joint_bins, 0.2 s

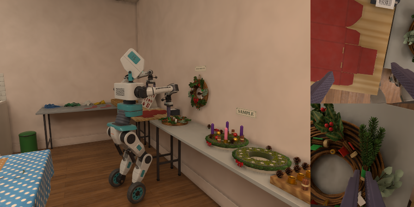R joints 97 27 -108 90 -84 75 75, 491 -120 69, 1 0 -100, 24 97 0, 13. L joints 118 36 -95 84 -69 103 -130, 482 194 317, 0 0 -100, 0 -100 0, 128. Torso joints 294. Base. Camera -1054 -1729 535, 63 76 -14, 77 -64 -2

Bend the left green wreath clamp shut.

126 124 124 125 128 123 129 27 128 128 128 128 128 128 128 255 128 128 128 128
